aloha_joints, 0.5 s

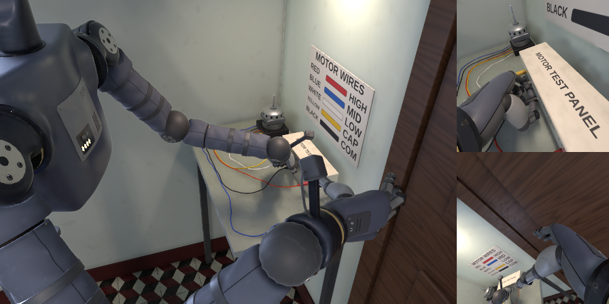R joints 30 22 -4 108 -114 64 -125, 591 -121 445, 9 96 -26, 100 -10 -1, 96, tips 15 -12 123, 21 106 124, 4 106 125, -13 107 122, -28 104 102. L joints 24 22 -22 66 -16 -81 129, 583 424 37, 42 11 -90, 26 -97 0, 1, tips 17 -35 105, 20 -57 108, 7 -45 64, -10 -43 57, -22 -42 52. Torso joints 835. Camera 412 -597 841, -4 81 -58, 100 3 -2
[0.422, 0.377, -0.382, 1.145, -0.285, -1.421, 2.260, 0.01, 0.017, -0.035, 0.105, 0.020, -0.057, 0.108, 0.007, -0.045, 0.064, -0.010, -0.043, 0.057, -0.022, -0.042, 0.052, 0.518, 0.386, -0.066, 1.877, -1.989, 1.110, -2.173, 1.00, 0.015, -0.012, 0.123, 0.021, 0.106, 0.124, 0.004, 0.106, 0.125, -0.013, 0.107, 0.122, -0.028, 0.104, 0.102, 0.835]

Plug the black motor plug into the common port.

[0.475, 0.361, -0.384, 1.058, -0.287, -1.381, 2.251, 0.00, 0.020, -0.048, 0.099, 0.022, -0.041, 0.098, 0.007, -0.045, 0.064, -0.010, -0.043, 0.056, -0.022, -0.042, 0.052, 0.524, 0.383, -0.071, 1.865, -1.991, 1.108, -2.177, 1.00, 0.015, -0.012, 0.123, 0.021, 0.106, 0.124, 0.004, 0.106, 0.125, -0.013, 0.107, 0.122, -0.028, 0.104, 0.102, 0.835]
